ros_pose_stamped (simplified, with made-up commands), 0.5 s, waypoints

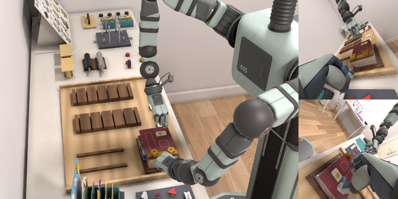R 349 -181 115, 0 0 -100, 13 99 0, 19, tips 14 18 91, 14 62 92, 5 37 62, -8 34 55. L 426 15 100, -21 -32 -92, -30 92 -25, 0, tips 18 -37 68, 14 -40 105, 5 -36 63, -8 -34 56. Base. Camera 905 812 1087, -36 -71 -60, -89 45 1
right_pose: {position: {x: 0.3489, y: -0.1813, z: 0.1149}, orientation: {x: -0.065, y: -0.998, z: 0.000, w: 0.000}}
right_gripper: {position: 0.0191}
right_thumb: {thumb_x: 0.0139, thumb_y: 0.0177, thumb_z: 0.0908}
right_index: {index_x: 0.0137, index_y: 0.0621, index_z: 0.0917}
right_middle: {middle_x: 0.0053, middle_y: 0.0368, middle_z: 0.0620}
right_ring: {ring_x: -0.0083, ring_y: 0.0337, ring_z: 0.0553}
left_pose: {position: {x: 0.4261, y: 0.0148, z: 0.1004}, orientation: {x: 0.137, y: -0.971, z: 0.147, w: 0.128}}
left_gripper: {position: 0.0000}
left_thumb: {thumb_x: 0.0178, thumb_y: -0.0369, thumb_z: 0.0678}
left_index: {index_x: 0.0144, index_y: -0.0404, index_z: 0.1047}
left_middle: {middle_x: 0.0054, middle_y: -0.0362, middle_z: 0.0627}
left_ring: {ring_x: -0.0082, ring_y: -0.0339, ring_z: 0.0561}
base: {forward: 0.0000, left: 0.0000, turn_left: 0.000}

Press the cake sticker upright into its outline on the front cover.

right_pose: {position: {x: 0.3178, y: -0.2672, z: 0.1203}, orientation: {x: 0.228, y: -0.974, z: 0.001, w: 0.000}}
right_gripper: {position: 0.0271}
right_thumb: {thumb_x: 0.0133, thumb_y: 0.0121, thumb_z: 0.0915}
right_index: {index_x: 0.0128, index_y: 0.0671, index_z: 0.0909}
right_middle: {middle_x: 0.0053, middle_y: 0.0368, middle_z: 0.0622}
right_ring: {ring_x: -0.0083, ring_y: 0.0338, ring_z: 0.0550}
left_pose: {position: {x: 0.4265, y: 0.0141, z: 0.1000}, orientation: {x: 0.137, y: -0.971, z: 0.146, w: 0.128}}
left_thumb: {thumb_x: 0.0186, thumb_y: -0.0370, thumb_z: 0.0682}
left_index: {index_x: 0.0141, index_y: -0.0409, index_z: 0.1051}
left_middle: {middle_x: 0.0054, middle_y: -0.0361, middle_z: 0.0632}
left_ring: {ring_x: -0.0080, ring_y: -0.0341, ring_z: 0.0556}
